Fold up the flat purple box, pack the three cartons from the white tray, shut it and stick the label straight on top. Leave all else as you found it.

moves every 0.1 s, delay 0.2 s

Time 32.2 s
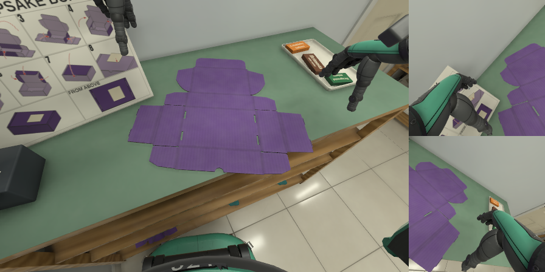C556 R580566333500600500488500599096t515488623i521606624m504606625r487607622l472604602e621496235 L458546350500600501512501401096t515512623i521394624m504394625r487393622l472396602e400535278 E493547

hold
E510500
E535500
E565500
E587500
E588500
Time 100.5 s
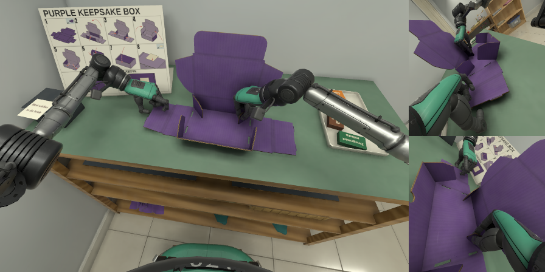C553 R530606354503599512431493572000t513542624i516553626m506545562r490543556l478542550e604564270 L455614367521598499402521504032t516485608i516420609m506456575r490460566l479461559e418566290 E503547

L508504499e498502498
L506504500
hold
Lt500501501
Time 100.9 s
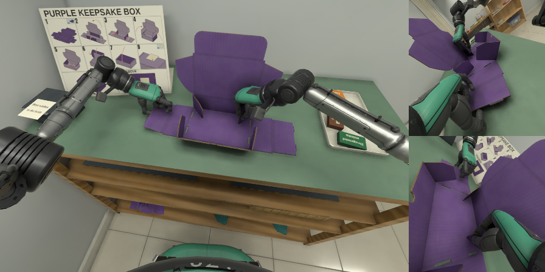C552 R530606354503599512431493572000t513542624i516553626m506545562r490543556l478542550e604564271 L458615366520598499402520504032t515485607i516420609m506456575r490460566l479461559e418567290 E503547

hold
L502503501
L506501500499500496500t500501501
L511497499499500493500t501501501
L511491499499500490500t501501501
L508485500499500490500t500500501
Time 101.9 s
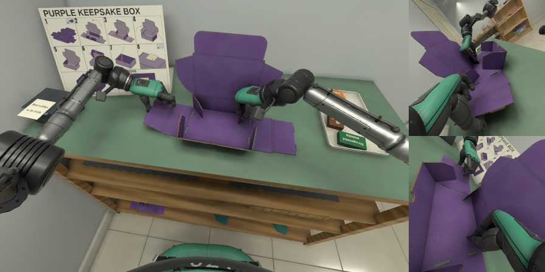C553 R530606354503599512431493572000t513542624i516553626m506545562r490543556l478542550e605564270 L463608365534594498406534504033t516487609i516420609m506456575r490460566l479461559e418568289 E503547

L523474497500500514500
L527476496500500515500
L530480495500500512500
L530484495500500509500
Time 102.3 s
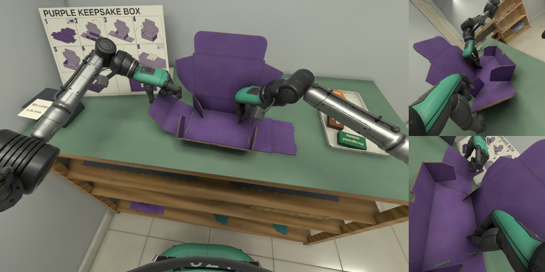C553 R530606354503599512431493572000t513542624i516553626m506545562r490543556l478542550e605564270 L470597363524597499403524504033t516486608i516420609m506456575r490460566l479461559e417567289 E503547

L518492498500500507500t500499499
L500498502500500506500
L477505506500499505500e490493499
L461509509500496503500e482495495
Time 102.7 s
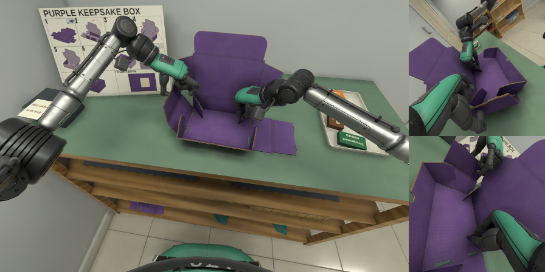C553 R530606354503599512431493572000t513542624i516553626m506545562r490543556l478542550e604564270 L480590361509600499401509504033t516486608i516420609m506456575r490460566l479461559e420564293 E503547

L461508505500488502500
L470506499500479501500
L477502496500475500500
L481502494500473499500t500501501
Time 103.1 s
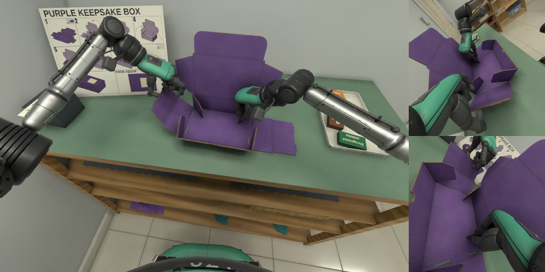C553 R530606354503599512431493572000t513542624i516553626m506545562r490543556l478542550e605564270 L467592363504600500400504496032t516485608i516420609m506456575r490460566l479461559e413563290 E503547

L482501493500473500500
L483502493500473500500
L483502494500473500500
L483502494500473499500
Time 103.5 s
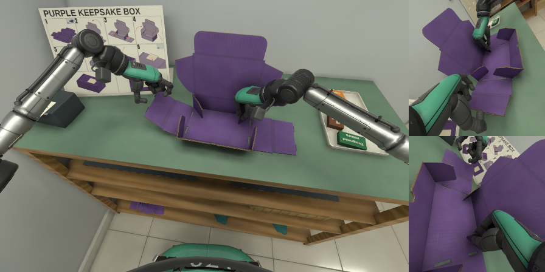C553 R530606354503599512431493572000t513542624i516553626m506545562r490543556l478542550e605564270 L458593360504600502409504458032t516486608i516420609m506456575r490460566l479461559e401566278 E503547

L483501494500473499500
L483501493500473500500
L483502493499473500500
L483502494499473500500
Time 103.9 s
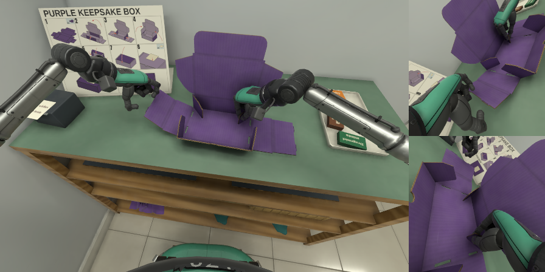C553 R530606354503599512431493572000t513542624i516553626m506545562r490543556l478542550e605564270 L451593356503600505433506426033t516486608i516420609m506456575r490460566l479461559e391566268 E503547

L484502495500474500500
L486501495500477500500
L491501498499486499500
hold
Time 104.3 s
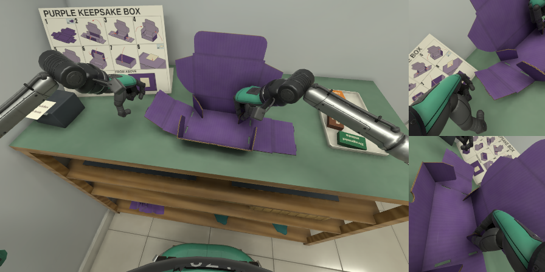C553 R530606354503599512431493572000t513542624i516553626m506545562r490543556l478542550e605564270 L444593353502600506467506406033t516486608i516420609m506456575r490460566l479461559e386564260 E503547

hold
hold
hold
hold
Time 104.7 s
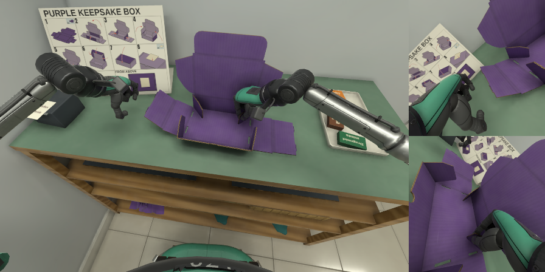C553 R530606354503599512431493572000t513542624i516553626m506545562r490543556l478542550e605564270 L442593352502600506479506402033t516486608i516420609m506456575r490460566l479461559e386564259 E503547

L501502501
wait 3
Lt500500501i500499502
Lt501504507i499494509
Lt503512514i499484515
Lt499520513i500480512
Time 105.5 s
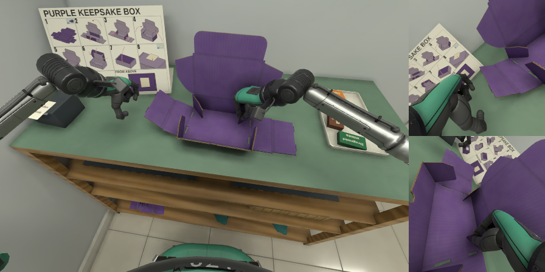C553 R530606354503599512431493572000t513542624i516553626m506545562r490543556l478542550e605564270 L442593352502600506479506403033t516486609i515420609m506456575r490460566l479461559e386564259 E503547

Lt498519507i501486505
Lt499512501i501494500
Lt500505499i501497499
Lt500503499i500498499
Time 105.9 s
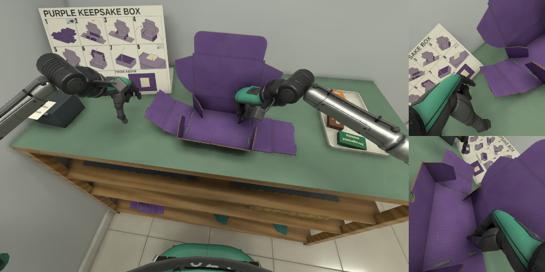C553 R530606354503599512431493572000t513542624i516553626m506545562r490543556l478542550e605564270 L442593352502600506479506403064t516506624i515397625m506456575r490460566l479461559e386564259 E503547

hold
hold
L503513491503499500500t500496501i500501500
L508524480505499499500t500491501i500504500
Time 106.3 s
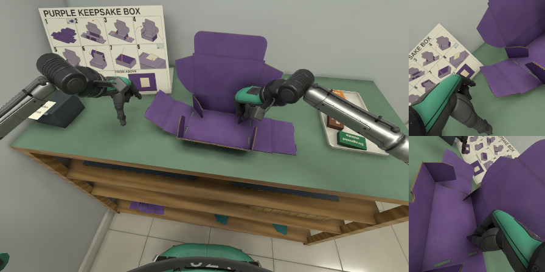C553 R530606354503599512431493572000t513542624i516553626m506545562r490543556l478542550e605564270 L442593352502600506479506403070t515512623i515398625m506456575r490460566l479461559e386564259 E503547

L517526480504499499500i500503500
L523521486504498500500
L526511491507494499500
L525500492511491498500i500496498
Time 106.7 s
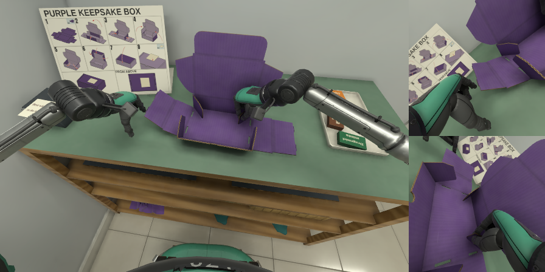C552 R530606354503599512431493572000t513542624i516553626m506545562r490543556l478542550e605564271 L447601345502599512480512403057t516503624i515406627m506456575r490460566l479461559e384565253 E503547

L526496490514490498500i501494499e513521492
L526495490515491499500t499495501i501498500m500500499r500500499e516523492
L526494490516491500500t500490502i501503501m500500497r500500497l500500497e520526492
L527494490516491500500t500489502i501507502l501500497
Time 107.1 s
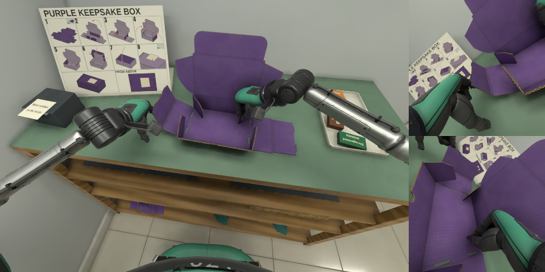C553 R530606354503599512431493572000t513542624i516553626m506545562r490543556l478542550e605564270 L457601341502595530493530405058t515503624i514403626m506456575r490460566l479461559e389574250 E503547

L531494489515490501500t500492501i501507502m500500497r500500497
L533494491513489501500t500494500i501506501m500500497r500500497l501499498
L532495500509491501500t500495500i500505501m500500497r500500497l500500498
L529496510504496501500t500497500m500500497r500500497l500500498
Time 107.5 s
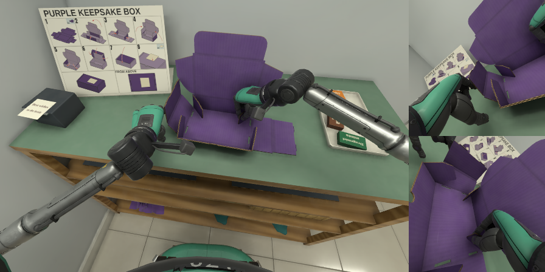C553 R530606354503599512431493572000t513542624i516553626m506545562r490543556l478542550e605564270 L469597337496586551506551414043t515491626i515410628m506456571r490460563l479461556e399586247 E503547

L523496517501502500500t500514499i500489497m500501505r500500502l500500502
R499514498 L519497519500508500500t502518498i500486495m500500506r500500504l500501503
R499511499 L516500517500513500500t507519498i500487495m500500505
R499507500 L513501514500517499500t512513499i501492497r500500502l500500502
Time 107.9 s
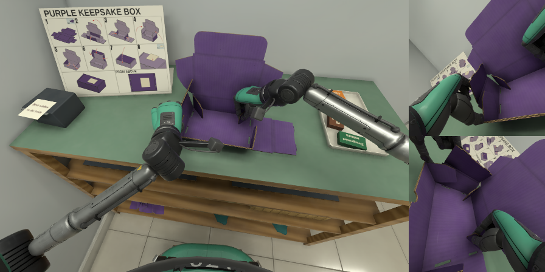C552 R531606354503599512431493572000t513542624i516553626m506545562r490543556l478542550e605564271 L480595341494583556509556418046t506493625i515408627m506457571r490460562l479460556e414594251 E503547

R499503500 L509500509500519499500t512509499i500500501r500500502l500500502e475484506
R499500501 L506501504500519499500t508505499i500504502e473481504
L505501502499518500500t505502499i500505502l500500501
L504501501497517500500t503500500i501504502
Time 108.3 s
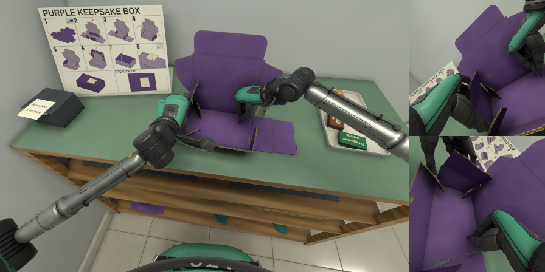C553 R531605353503599510431495572000t514542624i516553626m506545562r490543556l478542550e604563270 L485594345508583556488556418065t517508624i514399624m506456574r490460566l479461559e408589254 E503547

R498502500 L503501500497511500500t501499500i501504501
Lt500498501
Lt498496501i502500500
Lt496490501i501504501m500500498r500499499l500500499
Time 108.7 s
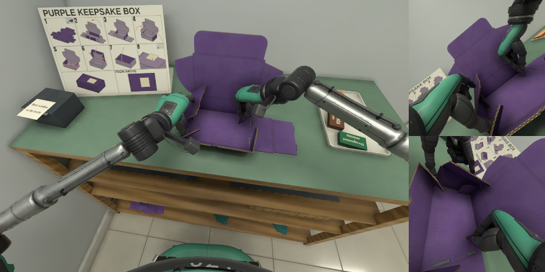C553 R531605354503599510431495572000t514541624i516553626m506545562r490543556l478542550e605563270 L487594345518584551472554421062t520507624i514404626m506456574r490460566l478461559e400582256 E503547

Lm500500497r500500497l501500498
Lt498495501i501503501m500500497l501500497
Lt499500500m500500497r500500497
Lt500502500i502501500l500499499
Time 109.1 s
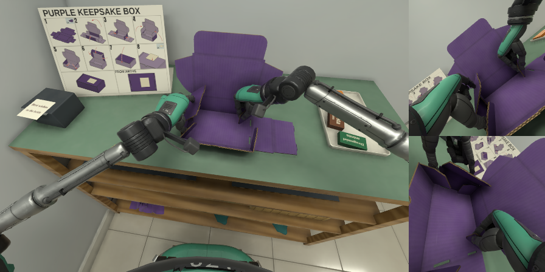C553 R531605354503599510431495572000t514541624i516553626m506545562r490543556l478542550e604563270 L487594345518584551472554421053t515498625i513405626m506456572r490460564l479461558e399582256 E503547

L499501499500501500500t500503500
L496501496501503500500t501506500i502497500m500500501r500500501l500500501
L494501494500507500500t500509499i501493499m500500504r500500502l500500502
L492501495497512501500t500510499i501492499m500500504r500499503
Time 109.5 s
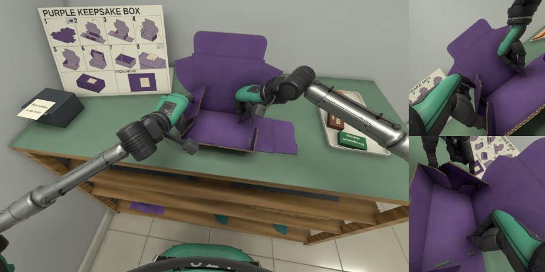C553 R531605354503599510431495572000t514541624i516553626m506545562r490543556l478542550e604563270 L486594345519584551471554421055t514500625i514405626m506456570r490460562l479460556e399582256 E503547

L490500495496515502500i501494499r500500502l500500502
L489501493498515502500i502496499r500500502
L490502489500514500500
L491503484502511498500l500500501
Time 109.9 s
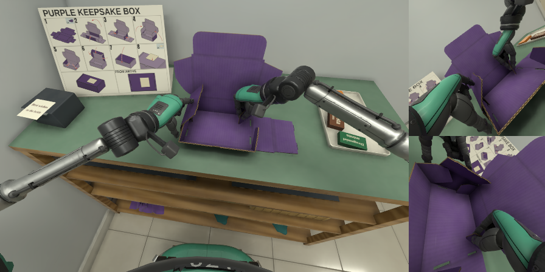C553 R530605354503599510431495572000t514541624i516553626m506545562r490543556l478542550e604563270 L483595342526586545457551426070t515511623i514394623m506456574r490460565l479461559e390573255 E503547

L494503482503506497500i502500500
L498503482503500497500i502501500
L502503486503494498500
L506502491502488499500i502499500
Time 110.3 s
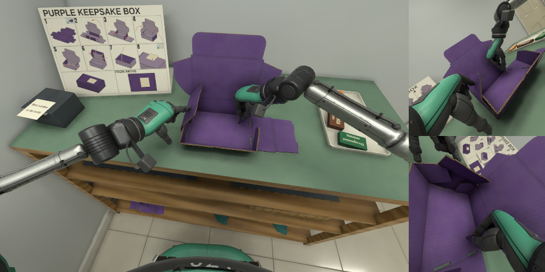C553 R530605354503599510431495572000t514542624i516553626m506545562r490543556l478542550e604563271 L480595335534583544450555434070t515511623i515396624m506456574r490460566l478461560e383564250 E503547

L508501497501483500500e522535489
L509501501500481500500
L510500503500481500500
L511501504500481501500
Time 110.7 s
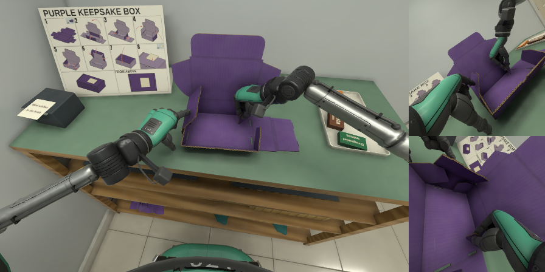C553 R530605354503599510431495572000t514542624i516553626m506545562r490543556l478542550e604563271 L482596332526581552464558427070t515511623i516396624m506456574r490460566l478461560e388574243 E503547

L509501503500484501500i501499500
L505500502
L502500502t501499500
Lt501498501i500503501
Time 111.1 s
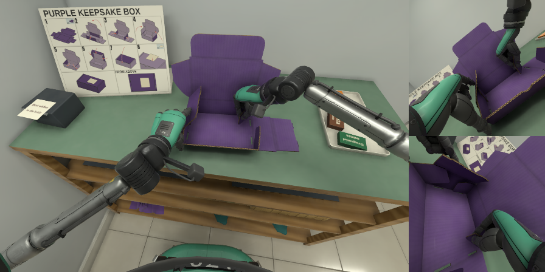C553 R530605354503599510431495572000t514542624i516553626m506545562r490543556l478542550e604563271 L485596333514581557482558421071t514511623i516395624m506456574r490460566l478461560e402589241 E503547

Lt501492502i500508502m500500498r500500498l501500498
Lt500495502i499506502m500500497r500500497
L501501501499499500500t500495502i500507502m500500497l500500497
Li500505501m500500497r500500497
